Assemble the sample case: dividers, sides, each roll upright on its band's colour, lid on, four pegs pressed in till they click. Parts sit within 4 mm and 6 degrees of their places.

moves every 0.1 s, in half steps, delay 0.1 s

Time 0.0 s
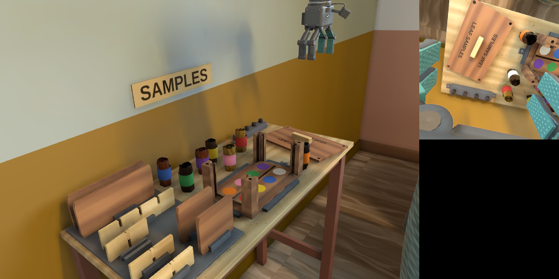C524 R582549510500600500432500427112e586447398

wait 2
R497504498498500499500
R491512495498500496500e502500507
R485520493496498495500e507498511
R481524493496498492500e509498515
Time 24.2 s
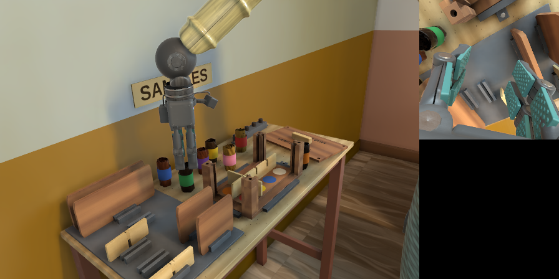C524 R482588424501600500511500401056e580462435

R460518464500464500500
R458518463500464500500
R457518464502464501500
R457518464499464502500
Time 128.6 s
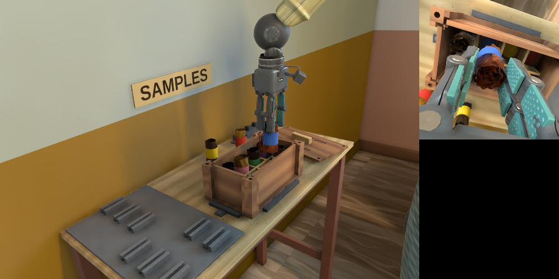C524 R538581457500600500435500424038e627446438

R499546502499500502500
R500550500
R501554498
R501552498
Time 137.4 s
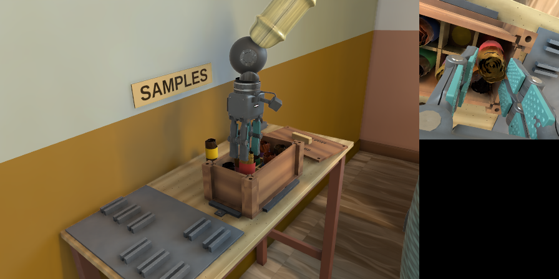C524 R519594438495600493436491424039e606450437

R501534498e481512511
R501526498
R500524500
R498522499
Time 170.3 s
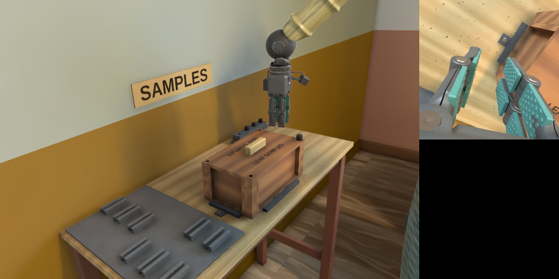C524 R551595499500600499456499410033e637459462

R463528600e462552552
R463526600e462554552
R463528600e462556549
R463528600e459558547
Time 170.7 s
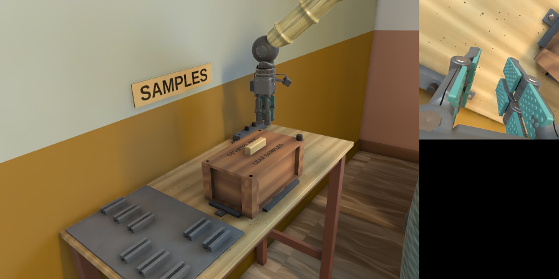C524 R542602524500600499456499410033e627474477

R463528597e460560545
R464526596e459562544
R469524585503500500500e462556536
R474518566
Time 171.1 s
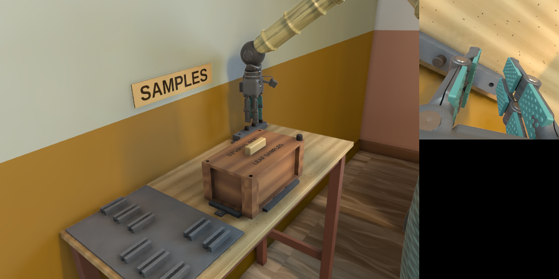C524 R535607542500600499456499410033e621484484

R484510541
hold
hold
hold
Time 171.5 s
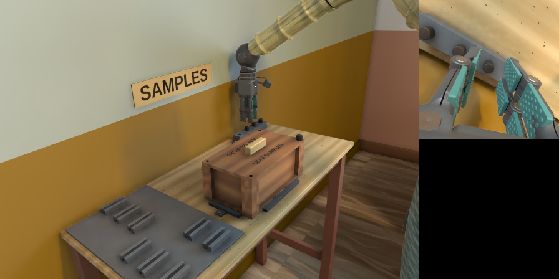C524 R532609549500600499456500410033e616490488

hold
R490520503500500500497
R484538505
R486548505
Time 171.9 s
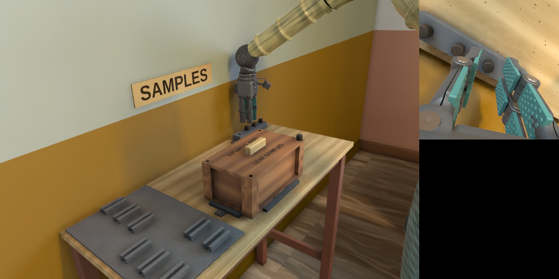C524 R531613550500600499456500410030e613493489

R494544501
R500524497
R500508497
hold
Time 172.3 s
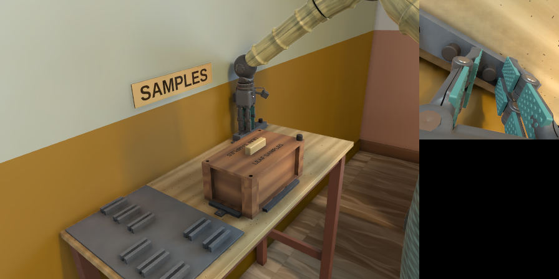C524 R530619550500600499456500410030e611496490

hold
hold
hold
R500498500
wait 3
R501498498500498500478
hold
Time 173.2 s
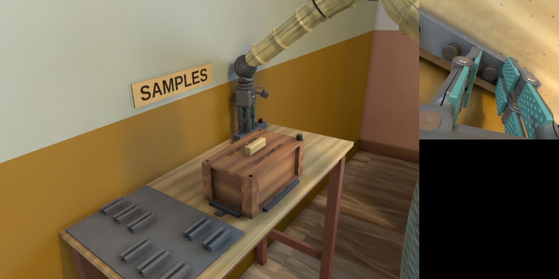C524 R530619550500600500456500410030e611496490

hold
hold
hold
hold
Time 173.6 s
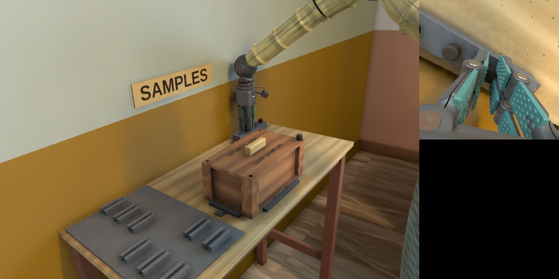C524 R530619550500600500457500410013e612496490

R498488499
R498468499
R494450488
R487444467
R477450442e502458471
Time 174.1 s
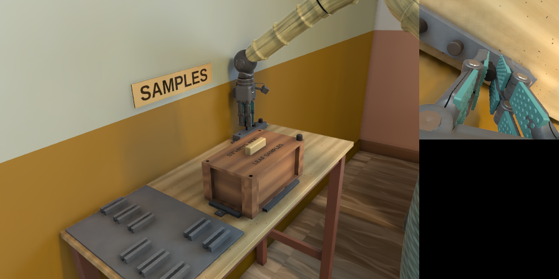C524 R530613550500600500457500410013e613493488

R468460420e496456466
R464470406500502500500e487456462
R462476402
R460480401
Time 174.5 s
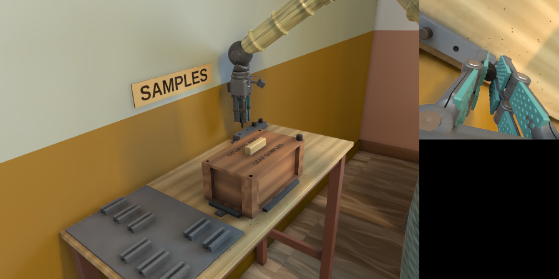C524 R524604534500600500456500410013e612483481

R461480404
R462480402
R462478402e479470461
R462480402
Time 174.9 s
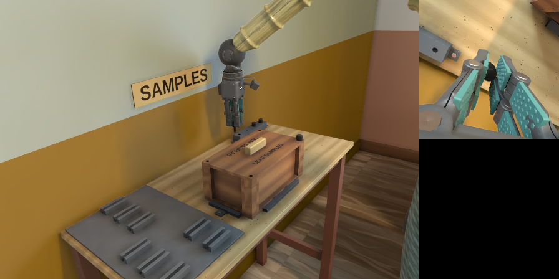C524 R516600513500600500456500410013e606474471

R462480402
R462480402
R462480402
R462480402
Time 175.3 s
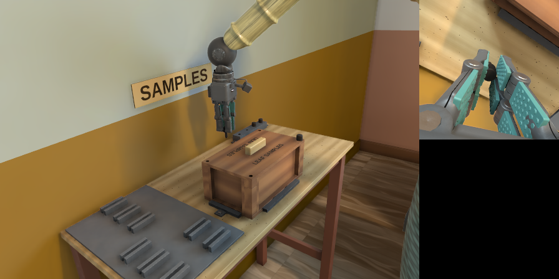C524 R507595489500600500456500410013e598466458

R461480404e476480456
R461478404
R463480403
R463480403
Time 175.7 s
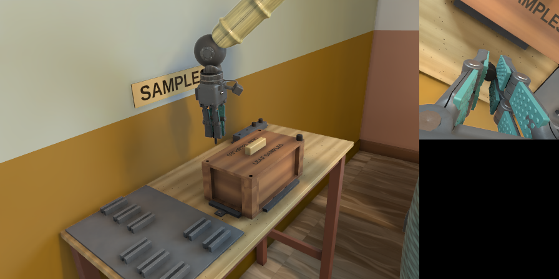C524 R499591471500600500456501410013e594463450

R462480405
R468484417
R475488438
R484492462
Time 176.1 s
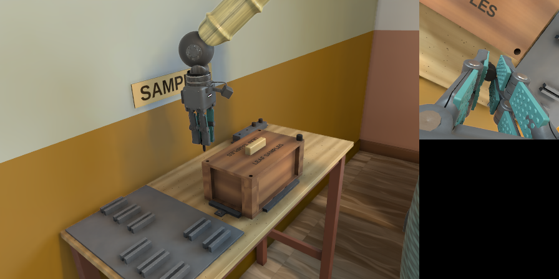C524 R492588452501600501456501410013e588459438

R494496485e500500503
hold
R502500501
hold
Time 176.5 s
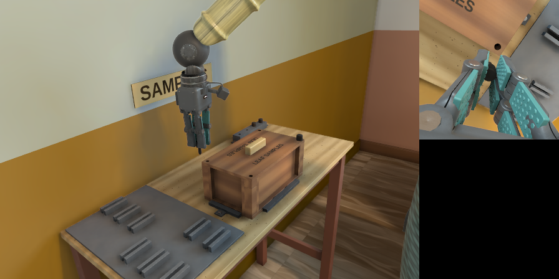C524 R490587447500600500456500410013e587458437

R505500494
R517502485
R525504481
R522508482500498500500
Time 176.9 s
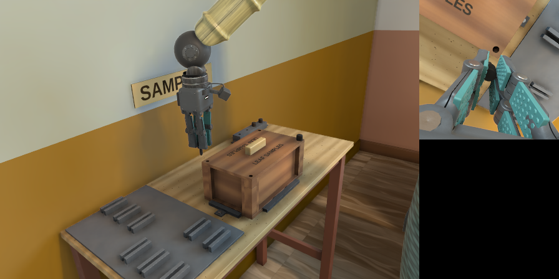C524 R491587445500600500456500410013e588458436

R514512488
R506516495
R501514498
R500514500
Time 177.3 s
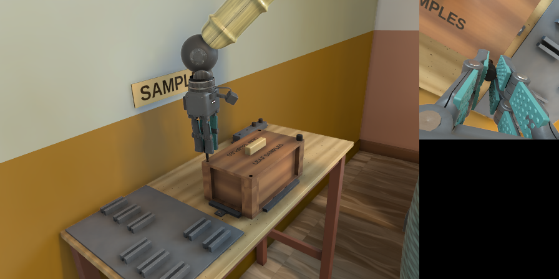C524 R495590443500600500457500410013e588457435

R500510500
hold
hold
hold
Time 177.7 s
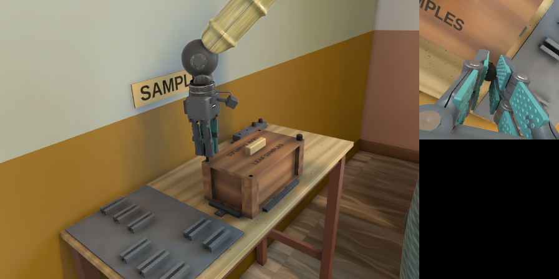C524 R495591443500600500457500410013e587457435

R500508500
R500516500
R500522500
R501526498
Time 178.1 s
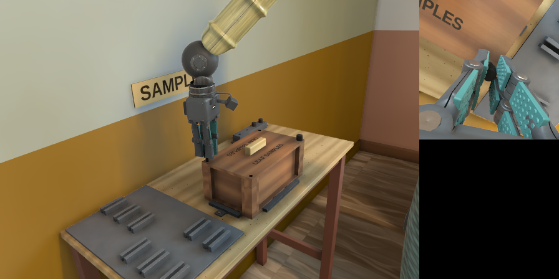C524 R494593443500600500457500410013e586458435

R501524498
R503528500500502500500
R502528501
hold
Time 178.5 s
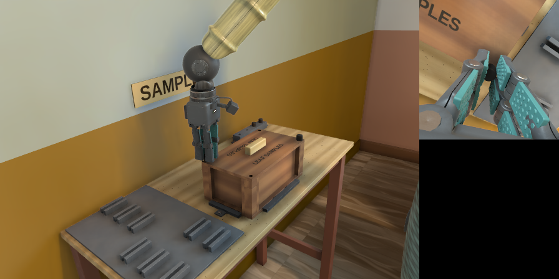C524 R494596443499600500456500410013e585459436

hold
R501510498
R501504498
R501500498
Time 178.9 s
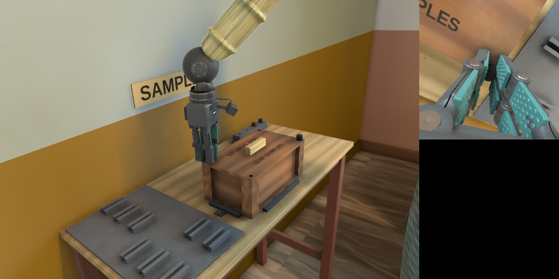C524 R494596443500600500456500410013e585459435

R503498500
hold
hold
R500500500500500500500
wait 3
R500500500500500500519
hold
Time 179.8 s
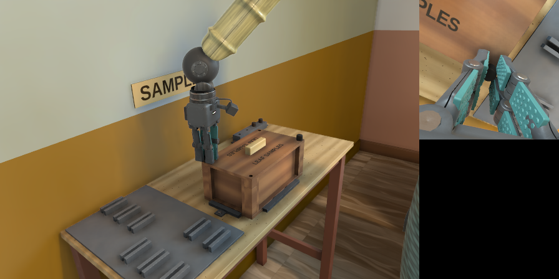C524 R494596443499600500456499410013e585459435

hold
hold
R501492498
R501474498
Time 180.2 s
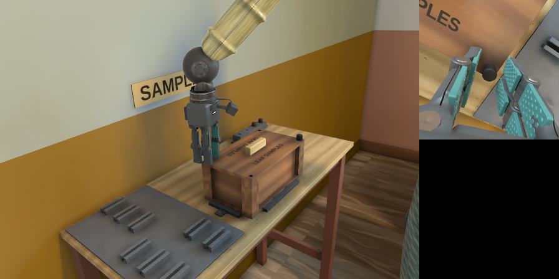C524 R494596443500600500456499410033e585458435

R507462513
R519468547
R531484577
R535502593
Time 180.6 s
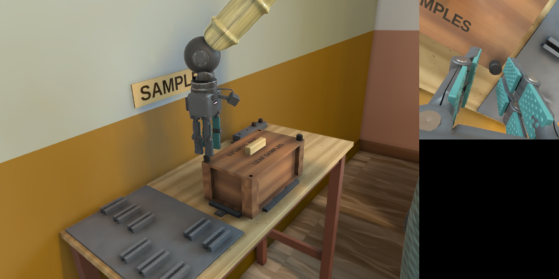C524 R497589449499600500456500410032e592457439

R538512595e534518557
R538518595
R538518595
R538518595
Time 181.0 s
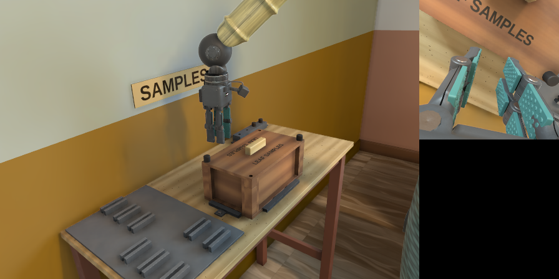C524 R505592470499600499456499410032e599461451

R537518592
R538518595e529524550
R539518596e530526549
R538518595e529528548
